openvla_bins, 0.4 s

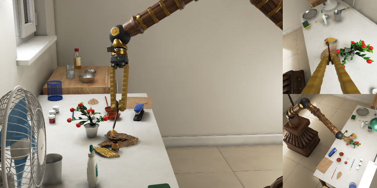R -94 50 1515, 0 96 -29, -97 7 23, 4. Camera 598, 0 -96 -28

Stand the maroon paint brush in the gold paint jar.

120 101 102 182 125 111 0
